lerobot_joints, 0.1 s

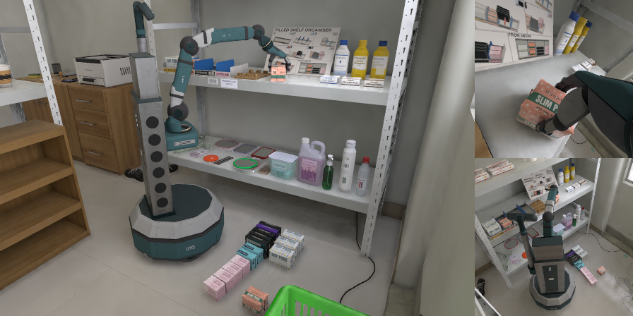R joints 12 8 78 54 24, 621 -95 998, 14 22 -97, 85 -52 0, 72, tips 15 3 124, 21 91 125, 4 90 125. Torso joints 322. Base. Camera -311 -1660 1253, 36 84 -40, 92 -40 -1
{"j1.pos": 12.4, "j2.pos": 8.5, "j3.pos": 78.0, "j4.pos": 54.0, "j5.pos": 24.1, "grip.pos": 75, "thumb_x.pos": 15.1, "thumb_y.pos": 3.3, "thumb_z.pos": 124.5, "index_x.pos": 21.0, "index_y.pos": 91.2, "index_z.pos": 125.1, "middle_x.pos": 4.2, "middle_y.pos": 89.8, "middle_z.pos": 125.2, "t1.pos": 322.5, "forward.pos": 0.0, "left.pos": 0.0, "turn_left.pos": 0.0}

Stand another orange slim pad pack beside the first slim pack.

{"j1.pos": 12.4, "j2.pos": 8.5, "j3.pos": 78.0, "j4.pos": 54.0, "j5.pos": 24.1, "grip.pos": 57, "thumb_x.pos": 15.0, "thumb_y.pos": 14.3, "thumb_z.pos": 124.4, "index_x.pos": 20.9, "index_y.pos": 83.0, "index_z.pos": 125.2, "middle_x.pos": 4.2, "middle_y.pos": 84.0, "middle_z.pos": 125.3, "t1.pos": 322.5, "forward.pos": 0.1, "left.pos": 0.0, "turn_left.pos": 0.0}
